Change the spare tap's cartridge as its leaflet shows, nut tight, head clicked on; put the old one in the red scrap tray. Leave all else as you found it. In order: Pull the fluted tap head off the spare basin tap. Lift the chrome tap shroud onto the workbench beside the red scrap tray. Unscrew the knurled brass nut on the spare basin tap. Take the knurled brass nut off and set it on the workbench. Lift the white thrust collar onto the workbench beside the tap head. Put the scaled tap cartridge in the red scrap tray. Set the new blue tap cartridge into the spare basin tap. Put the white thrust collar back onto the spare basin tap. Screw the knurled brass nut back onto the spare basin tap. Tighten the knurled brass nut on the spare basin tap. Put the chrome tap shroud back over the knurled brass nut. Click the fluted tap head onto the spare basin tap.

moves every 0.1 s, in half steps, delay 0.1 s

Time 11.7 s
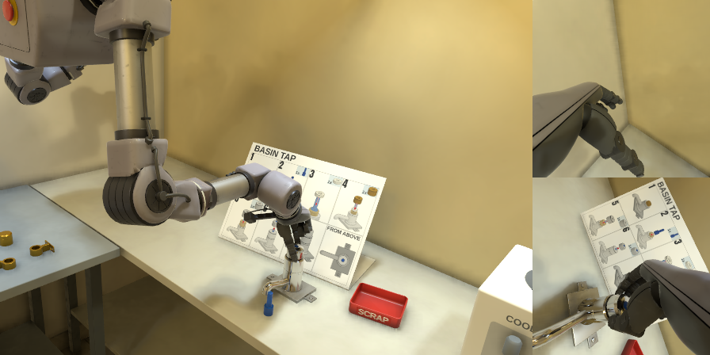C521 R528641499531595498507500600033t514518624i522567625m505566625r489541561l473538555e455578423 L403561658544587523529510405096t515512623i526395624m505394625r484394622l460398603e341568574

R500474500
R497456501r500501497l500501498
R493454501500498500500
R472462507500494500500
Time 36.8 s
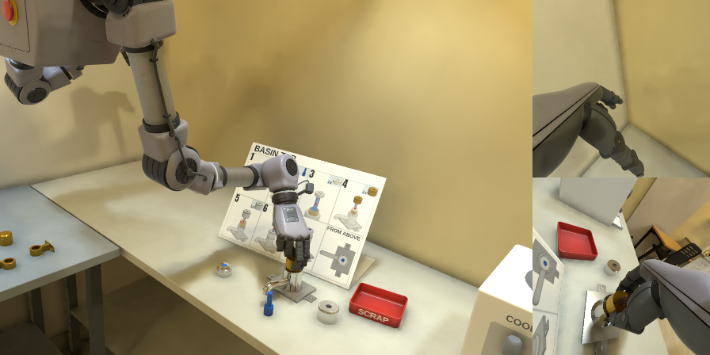C521 R529647498499600500549500413031t515524624i523571625m505570625r489540559l473538555e454583470 L403561658544587522529510405096t515512623i526395624m505394625r484394622l460398603e341568574

R500500500501390498500t504535486i498481494m500482493r500501497l500501498
R500500500503388499500t505537485i498480494m500481493l500501498
R502500501503390499500r500501498l500501498
R502500501503388499500
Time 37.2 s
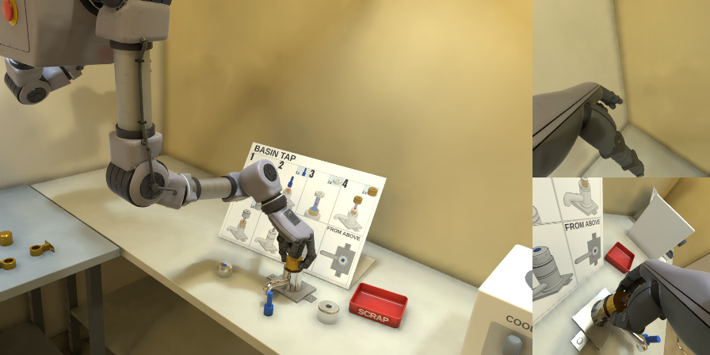C521 R529647498499600500593501464031t514524624i523571625m505570625r488541557l473539552e445584458 L403561658544587522529510405096t515512623i526395624m505394625r484394622l460398603e341568574

R502500501503388499500
R502500501502390501500
R502500501502390501500
R502500501502388501500
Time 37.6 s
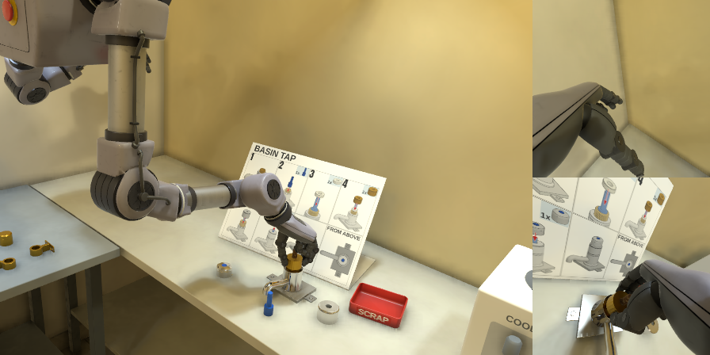C521 R528647498500600499590501543031t513524624i523570625m505570625r488542556l472539551e444583439 L403561658544587522529510405096t515512623i526395624m505394625r484394622l460398603e341568574

R502500501502390501500
R501500503502390501500
R501500503503388504500
R501500503502388505500
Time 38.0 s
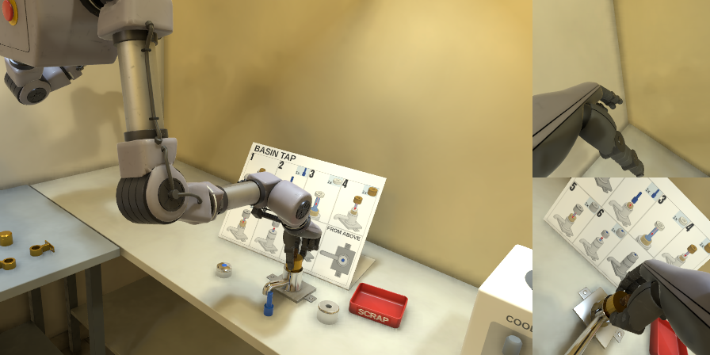C521 R529647498502600499533501594031t514524624i523570625m505569625r488542556l472539551e459579426 L403561658544587522529510405096t515512623i526395624m505394625r484394622l460398603e341568574

R501500503500388504500
R501500503501388503500
R501500503501388503500
R501500503500388504500
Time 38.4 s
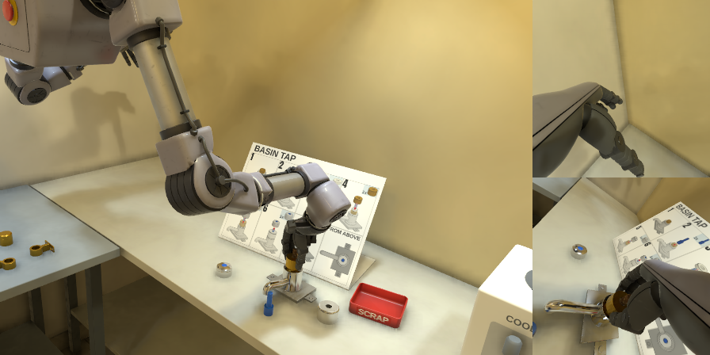C521 R529647498502600500446501584031t515524624i523570625m505569625r488542556l472539551e481575436 L403561658544587523529510405096t515512623i526395624m505394625r484394622l460398603e341568574

R500500504498388504500t505536486i499482494m500484493r500501500l500501499
R500498504498400504500t502518495i499491498m500492497
R498498504498420504500t499500500i500499500m500499500r500499500l500499500
R499498502498448504500t498499500i500500501m500501500r500499500l500499501
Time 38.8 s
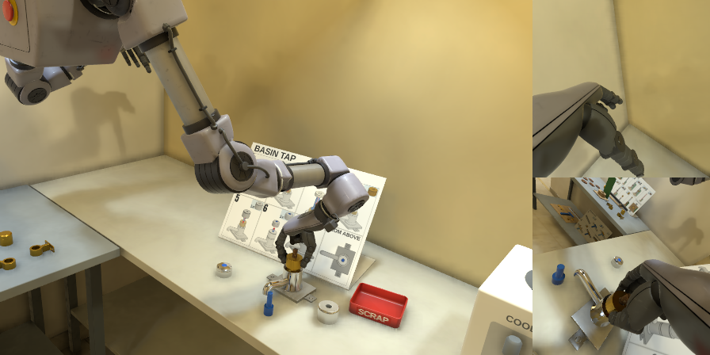C521 R529647498501600501406500535032t516523624i523571625m505570625r488543556l472540551e487574453 L403561658544587523529510405096t515512623i526395624m505394625r484394622l460398603e341568574

Ri500501500
R499500502497494501500t499500500m500501500
Rt500500499i500501499m500501500
Rt500495500i500504500m500505500r500500501l500500501
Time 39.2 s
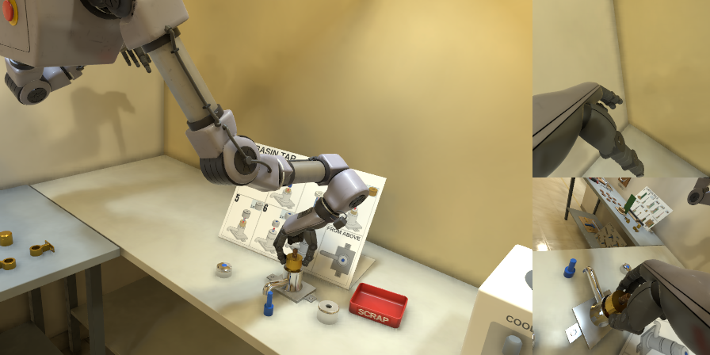C521 R529647498500600500402500520036t515521624i523573625m505571625r488542556l472539552e488573461 L403561658544587523529510405096t515512623i526395624m505394625r484394622l460398603e341568574

Rt500492500i501509500m500508500r500499505l500499504
Ri501506500m500506500r500499505l500499505
Rt500497500i500502500r500499505l500499505
R499500497t500501500r500499505l500499504
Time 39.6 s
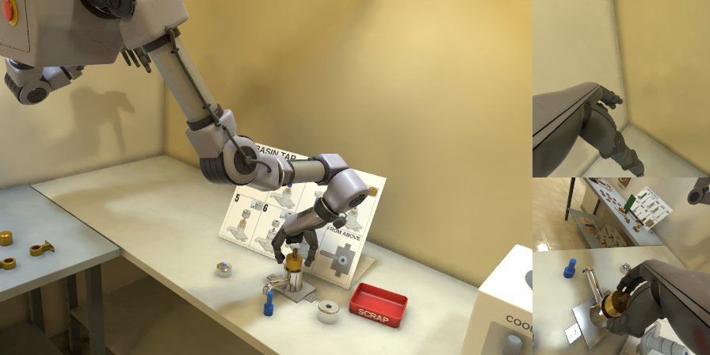C521 R529647498500600500402500520050t515514624i524580625m505578625r488541560l473538556e488573461 L403561658544587523529510405096t515512623i526395624m505394625r484394622l460398603e341568574

Rr500499505
Ri500499500
hold
hold
R500500500500524500500
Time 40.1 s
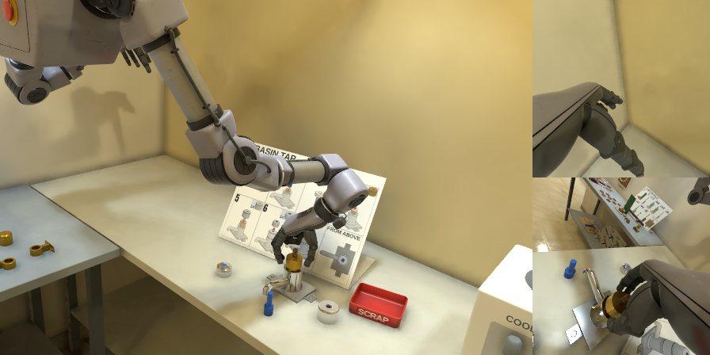C521 R529647498500600500402500520048t515515624i523579626m505578625r489540566l473537559e488573461 L403561658544587523529510405096t515512623i526395624m505394625r484394622l460398603e341568574

R500500500500552500500
R500500496500580500500
R499500497500600500500
R498500499503610499500
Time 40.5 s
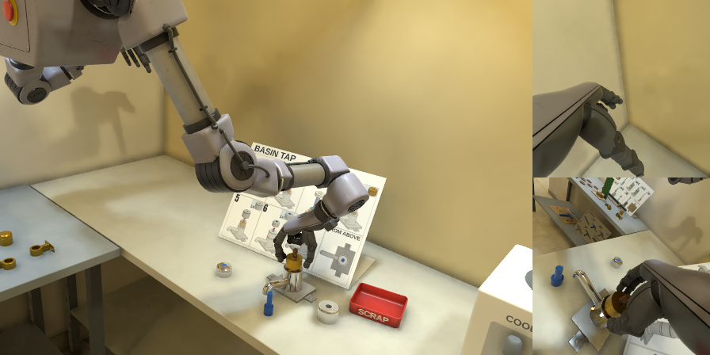C521 R529647498500600499418501558048t515515624i523579626m505578625r489540566l473537559e485575445 L403561658544587522529510405096t515512623i526395624m505394625r484394622l460398603e341568574

R498500499503614499500
R498500499503614499500
R499500502503612499500
R499500502503614499500
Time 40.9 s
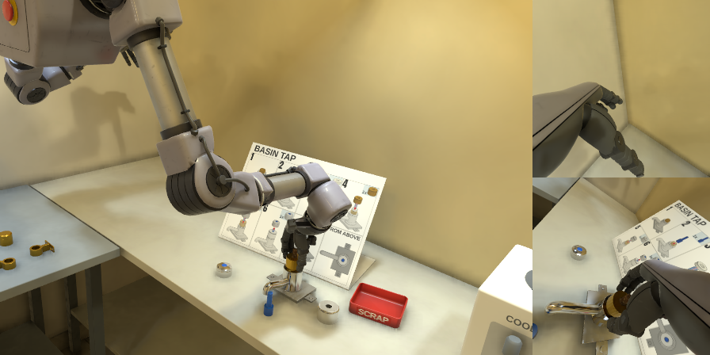C521 R529647498500600499486501599048t515515624i523579626m505578625r489540566l473537559e472576426 L403561658544587522529510405096t515512623i526395624m505394625r484394622l460398603e341568574

R499500502503610499500
R499500502501610498500
R499500502499612497500
R498498504500612496500
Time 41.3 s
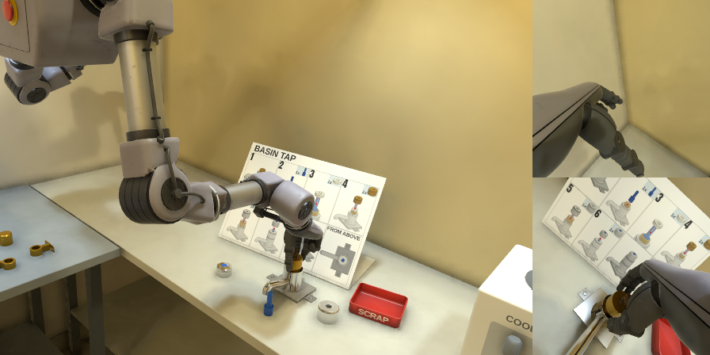C521 R529647498498600500552501585048t515515624i523579626m505578625r489540566l473537559e458579427 L403561658544587522529510405096t515512623i526395624m505394625r484394622l460398603e341568574

R498498504500612496500
R499500502499612497500
R501500503499614497500
R501500503496610498500
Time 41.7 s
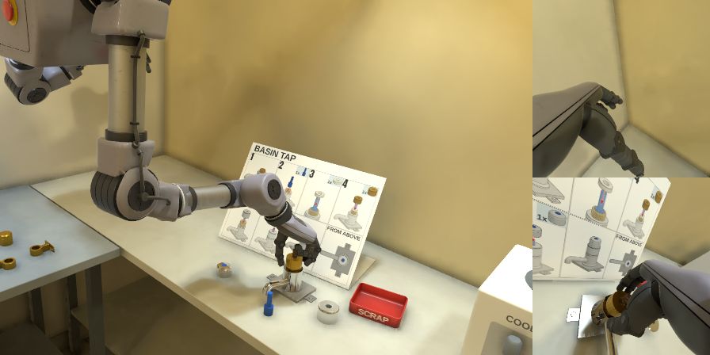C521 R528647498499600501599501511048t515515624i523579626m505578625r489540566l473537559e443584445 L403561658544587523529510405096t515512623i526395624m505394625r484394622l460398603e341568574

R501498503496612498500t500502500i500498500m500498500
R501498503498612499500t500505500i500495500m500495500
R502498501498612499500i500495500m500495500
R502500501497610501500t500505500i499495500m500495500
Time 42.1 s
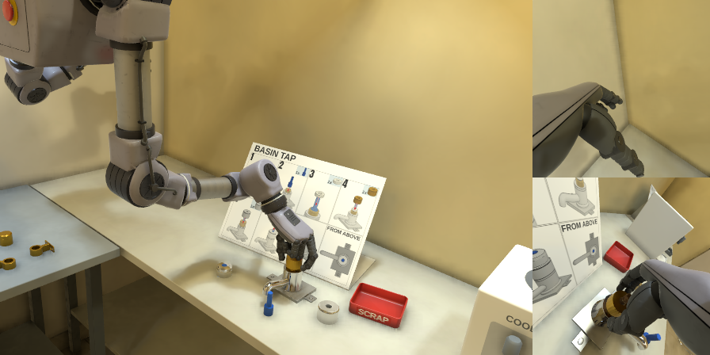C521 R528647498499600501583501444044t515517624i523577626m505576625r489540566l473537559e446584460 L403561658544587523529510405096t515512623i526395624m505394625r484394622l460398603e341568574

R502498501497610501500t500504500i499494500m500495500
R500496500497592501500t500504500m500495500
R500498500497570501500t500504500i500500499m500500499
R497500501497538501500t502514497i499493498m500493497r500500499
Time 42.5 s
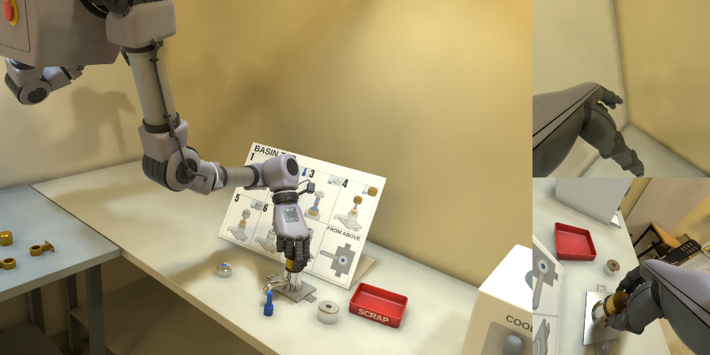C521 R529647498501600501517501402035t514521625i523571626m505571626r489540566l473537559e462580475 L403561658544587523529510405096t515512623i526395624m505394625r484394622l460398603e341568574

Rt503527492i499486496m500487495r500500497l500500498
Rt504532488i498481495m500483494
R500498500499500502500r500500497l500500497
Rt504534487i498480495m500483494r500500497
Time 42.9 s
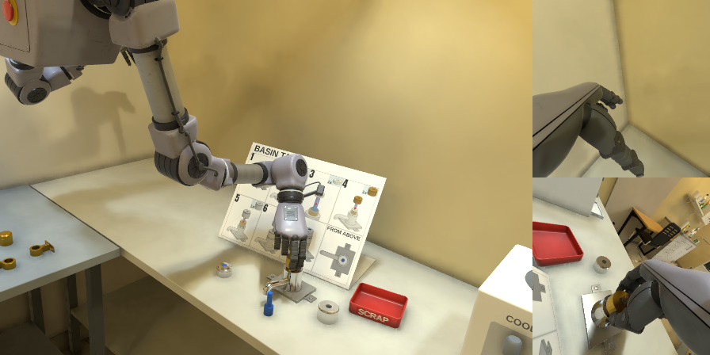C521 R529647498500600500507500400031t515524624i523571625m505570625r489540563l473537557e463580476 L403561658544587523529510405096t515512623i526395624m505394625r484394622l460398603e341568574

R500498500500496500500t503527491i499484496m500487496l500500498
R500498500500476500500t503525492i499485496m500488496r500500497l500500498
R500500500500450500500r500501497l500500498
R500500500500422500500l500501498
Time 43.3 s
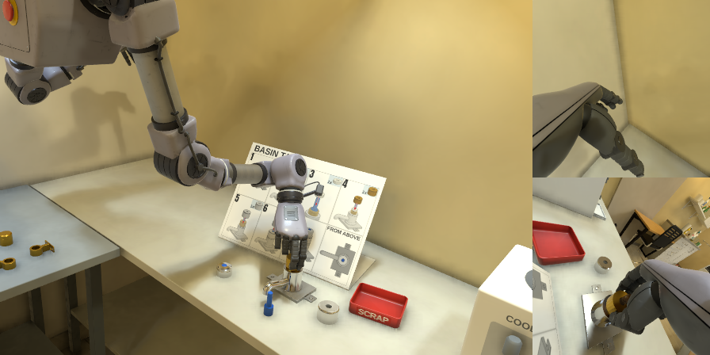C521 R529647498500600500513500401031t515524624i523571625m505570625r489540560l473537555e462580476 L403561658544587523529510405096t515512623i526395624m505394625r484394622l460398603e341568574

R500500500502402501500
R500500500503392499500t503529490i499484496m500486495r500501498l500501498
R500500500501390498500t504533488i499482495m500484494
R500500500501388498500t504536485i498480494m500482493l500501499
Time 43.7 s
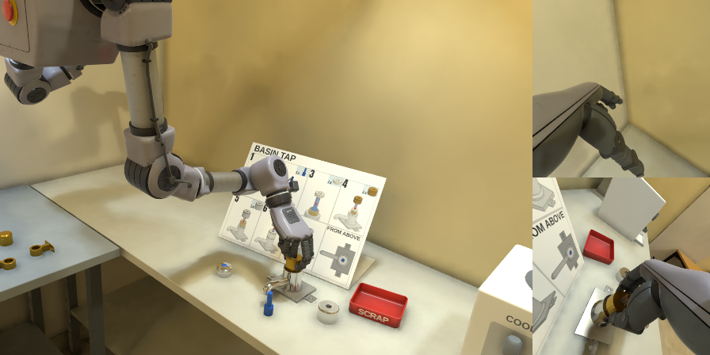C521 R529647498499600500571501429031t515524624i523571625m505570625r488541557l473538553e449584464 L403561658544587522529510405096t515512623i526395624m505394625r484394622l460398603e341568574

R500500500503390499500r500501499l500501499
R500498500503388499500l500501499
R500498500502390501500l500501499
R502500501502388501500
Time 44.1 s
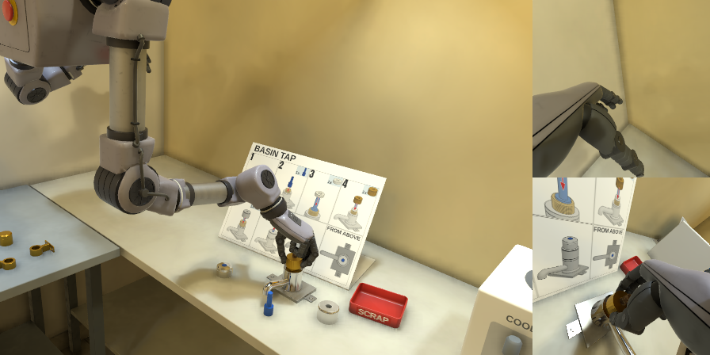C521 R528647498500600499600500501031t514524624i523571625m505570625r488542556l472539551e442584446 L403561658544587522529510405096t515512623i526395624m505394625r484394622l460398603e341568574

R502500501502390501500
R502498501502388501500
R502498501504390502500
R502498501503388504500
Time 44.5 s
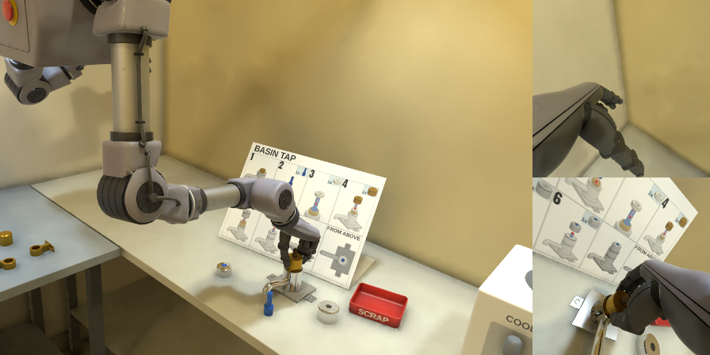C521 R529647498501600499569501573031t514524624i523570625m505570625r488543556l472540551e451581430 L403561658544587522529510405096t515512623i526395624m505394625r484394622l460398603e341568574

R502498501501388503500
R501498503501388503500
R501498503501390503500
R501498503500390504500
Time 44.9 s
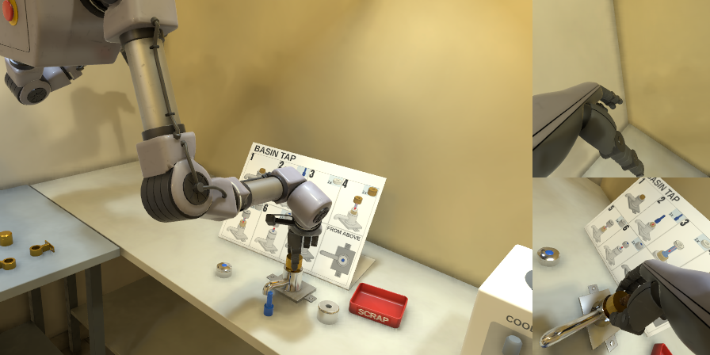C521 R529647498502600499495501600031t514524624i523570625m505570625r488543556l472540551e471576426 L403561658544587522529510405096t515512623i526395624m505394625r484394622l460398603e341568574

R501498503500390504500
R501498503500390504500
R499498502499392502500t504528491i499485496m500487496
R499498502499408502500t501510498i500495499m500495499
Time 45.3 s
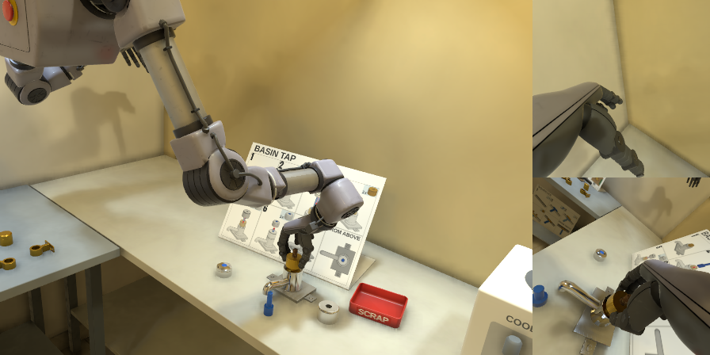C521 R529647498501600501419500558031t515524624i523570625m505570625r488543556l472540551e486575449 L403561658544587523529510405096t515512623i526395624m505394625r484394622l460398603e341568574

R499498502496430503500t499500500i500501500m500501500
R499498502496462503500t499500500
R499498502497486501500t499500500
Rt499500500i500501500m500501500
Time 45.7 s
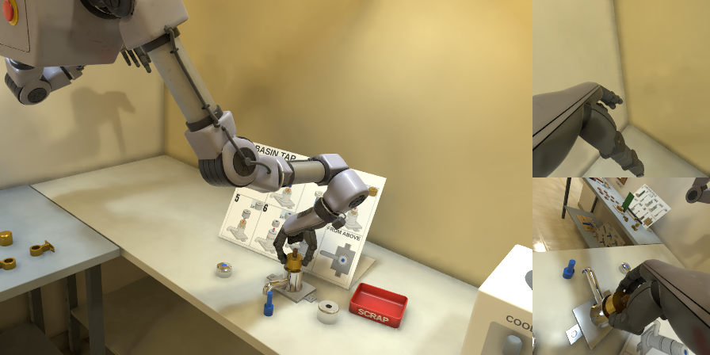C521 R529647498500600501402500521035t515521624i523572625m505571625r488543556l472540551e488574459 L403561658544587523529510405096t515512623i526395624m505394625r484394622l460398603e341568574

Rt499498499i500503500m500503500
Rt500494499i501507500m500507500r500499503l500499502
Rt500492500m500508500r500498506l500499504
R498500499500506500500t500495500i500503500m500504500r500497507l500499505
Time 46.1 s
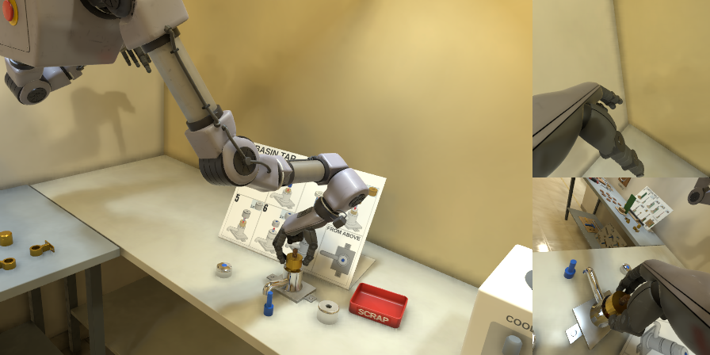C521 R529647498500600500402500520041t514519624i523575625m505574625r488542556l472540551e488574460 L403561658544587523529510405096t515512623i526395624m505394625r484394622l460398603e341568574

R500500500500526500500t500499501r500499506l500499505
R501500498500552500500r500500504l500499504
R501502498500580500500r500500503l500499503
R499502497500602500500
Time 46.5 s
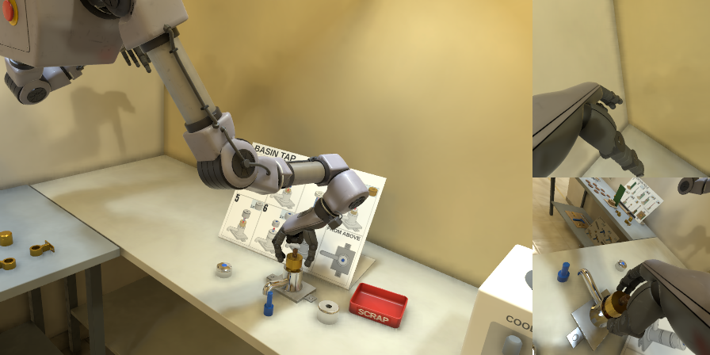C521 R529647498500600500407500537049t515514624i523579625m505579625r489540564l473538557e487574455 L403561658544587522529510405096t515512623i526395624m505394625r484394622l460398603e341568574

R498500499502612501500r500500501l500500501
R498498499503614499500l500500501
R497500501503614499500
R497500501503614499500
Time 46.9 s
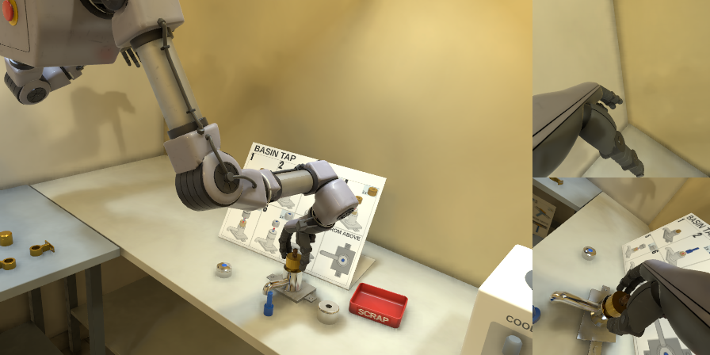C521 R529647498500600498458501591049t515515625i523578625m505579625r489540566l473538559e479575433 L403561658544587522529510405096t515512623i526395624m505394625r484394622l460398603e341568574

R497500501503614499500
R499500502503610499500
R499500502502612496500
R499500502500610496500
